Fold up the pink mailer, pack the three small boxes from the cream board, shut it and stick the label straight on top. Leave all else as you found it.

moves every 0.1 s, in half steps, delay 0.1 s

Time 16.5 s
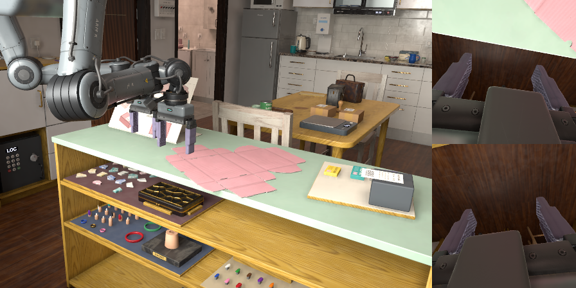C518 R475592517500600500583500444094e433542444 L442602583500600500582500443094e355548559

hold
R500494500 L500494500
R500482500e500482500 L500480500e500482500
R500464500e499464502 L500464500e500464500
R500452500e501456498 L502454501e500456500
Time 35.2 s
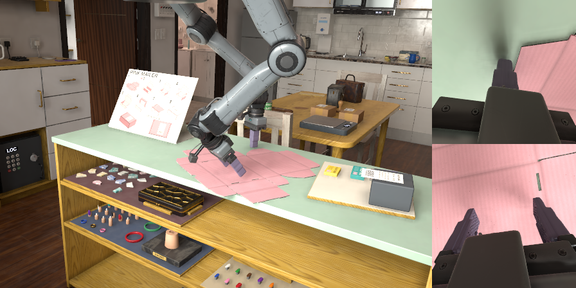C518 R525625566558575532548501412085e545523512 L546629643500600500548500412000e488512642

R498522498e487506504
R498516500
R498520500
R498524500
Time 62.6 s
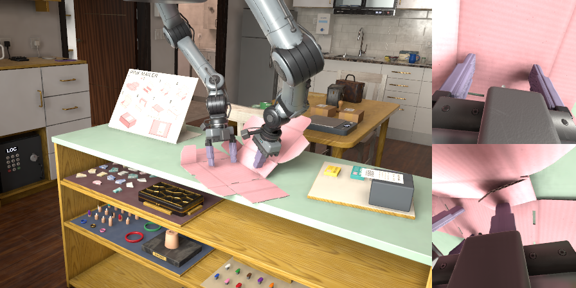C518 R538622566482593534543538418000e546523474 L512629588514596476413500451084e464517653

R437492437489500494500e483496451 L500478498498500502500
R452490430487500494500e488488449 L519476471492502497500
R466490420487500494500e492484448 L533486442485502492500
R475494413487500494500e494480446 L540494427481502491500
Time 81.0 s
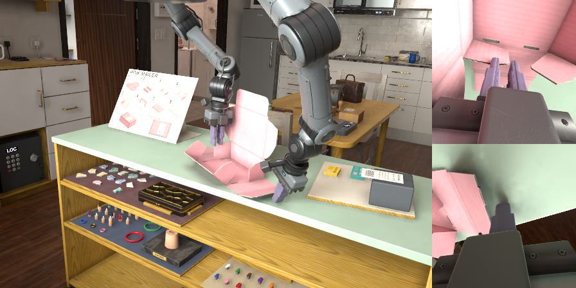C518 R551629515481591538541543419000e545508444 L506615604497600504411499454017e472509657

L491502494497500506540
L497482493497500506540
L503464492499500504540
L511452496500500502540
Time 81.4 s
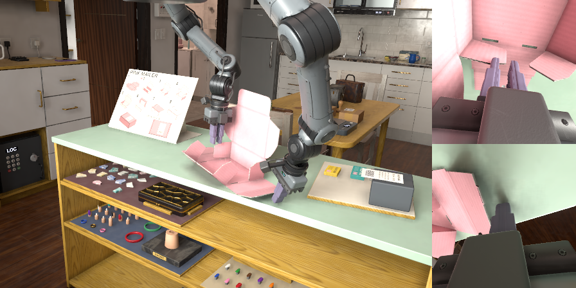C518 R551629515480591538541542419000e545508444 L506611603495600504411497454023e473508657

L513450496500500500540
L511456498500500500540
L506472499500500502540
L502492500500500502537
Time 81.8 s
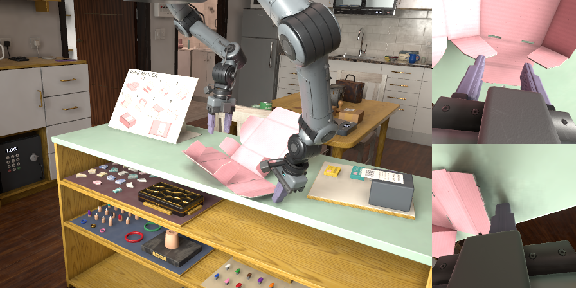C518 R551629515480591538541542419000e545508444 L508602603495600503411497454067e474506659

L500500498
hold
hold
hold
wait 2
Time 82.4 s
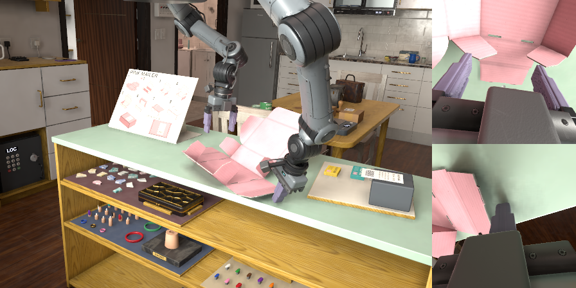C518 R551629515480591538541542419000e545508444 L508602603494600503411496454094e475506658

L502502498
hold
L500500498
hold
hold
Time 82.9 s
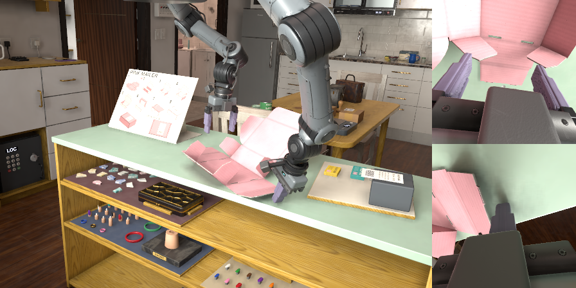C518 R551629515480591538541542419000e545508444 L508602602494600503411496454094e475506658

L485518496497500506500
L467536491494498509500
L450544486494498511500
L442544485494498511500
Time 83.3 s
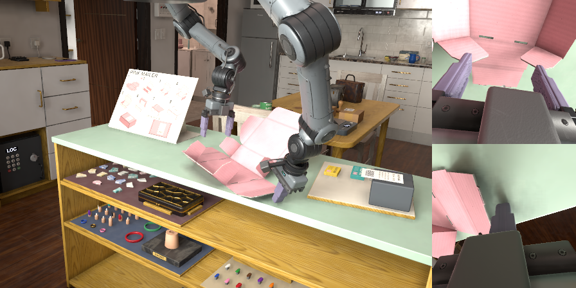C518 R551629515480591538541542419000e545508444 L502608600488599500412490453094e473509657

L459538490494498509500
L485530496e501506494
L498528500500500500500e503506494
hold
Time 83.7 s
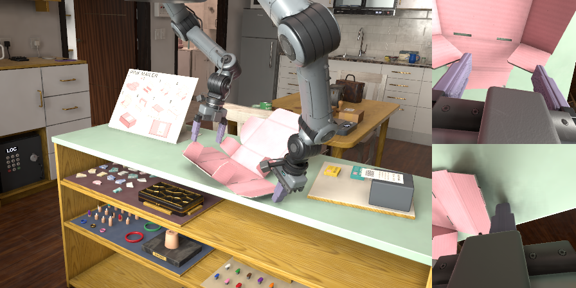C518 R551629515481591538541543419000e545508444 L496612600480598496413480454094e472510656

L501524496
hold
hold
L514514502
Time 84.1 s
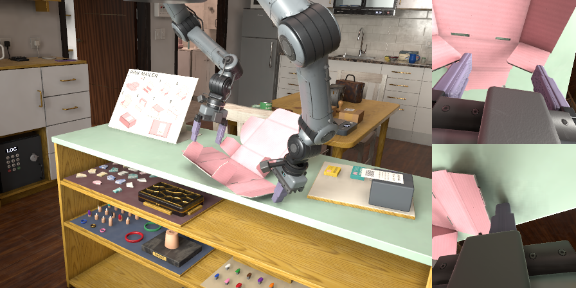C518 R551629515480591538541543419000e545508444 L496612600478598495414479454094e472510656

L523504506503498492500
L525498508501498496500
L517494507
L506502503506500489500
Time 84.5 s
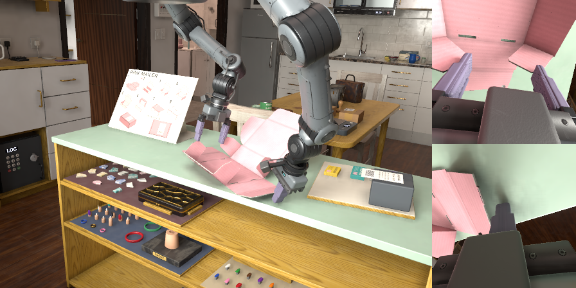C518 R551629515481591538541542419000e545508444 L500611601479598495414479454094e474509656

L495512495509500483483
L496514497506500487500
L506518503505498493461
L512524504505498493500
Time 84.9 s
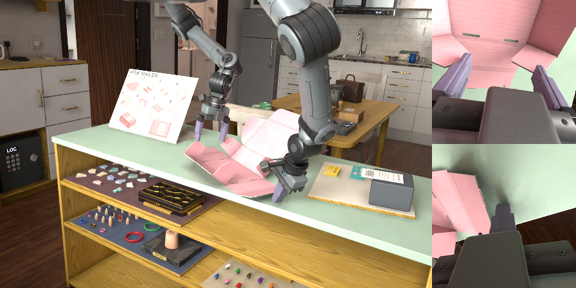C518 R551629515480591538541542419000e545508444 L500611602485599499413486453085e472509656

L512528502504500488460
L502528498504500488469
L498524498506500491461
L504522503506500491500
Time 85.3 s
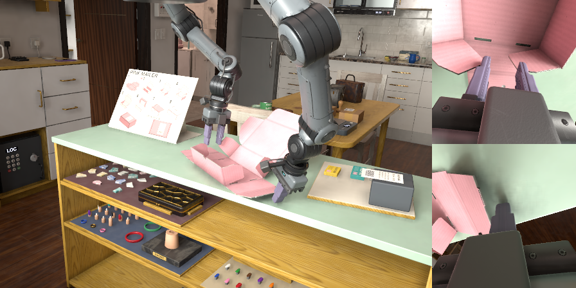C518 R551629515480591538541542419000e545508444 L502615602490599501412492453027e472510656

L506522503504500490500
L502514502
L498508500
hold
